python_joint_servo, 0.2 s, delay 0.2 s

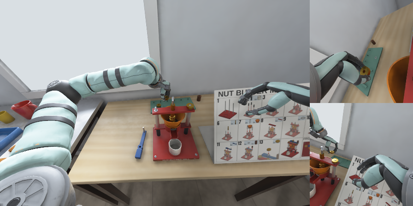R joints 91 75 -53 123 99 -61 83, 485 -72 1109, -1 51 -86, 93 32 18, 26, tips 13 20 105, 20 59 105, 6 59 105. L joints 87 75 -59 112 93 -86 84, 561 215 1017, 3 -4 -100, -100 6 -3, 20, tips 13 -21 104, 17 -55 106, 3 -53 105. Torso joints 194. Base. Head 28 29. Camera 173 43 1325, 66 41 -63, 46 -88 -9
right.servo_j([1.589, 1.303, -0.926, 2.143, 1.727, -1.059, 1.454])
right.gripper.move(0.026)
right.move_thumb(0.013, 0.020, 0.105)
right.move_index(0.020, 0.059, 0.105)
right.move_middle(0.006, 0.059, 0.105)
left.servo_j([1.510, 1.310, -1.038, 1.960, 1.628, -1.494, 1.458])
left.gripper.move(0.020)
left.move_thumb(0.013, -0.021, 0.104)
left.move_index(0.017, -0.055, 0.106)
left.move_middle(0.003, -0.053, 0.105)
torso.move(0.194)
base.move(0.000, 0.000, 0.000)
head.move(0.489, 0.511)

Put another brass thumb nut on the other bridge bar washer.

right.servo_j([1.589, 1.302, -0.927, 2.142, 1.727, -1.060, 1.454])
right.move_middle(0.006, 0.058, 0.105)
left.servo_j([1.565, 1.518, -0.950, 2.219, 1.841, -1.508, 1.464])
left.gripper.move(0.006)
left.move_thumb(0.015, -0.043, 0.098)
left.move_index(0.017, -0.039, 0.100)
left.move_middle(0.004, -0.048, 0.103)
base.move(0.000, 0.000, 0.001)
head.move(0.488, 0.512)
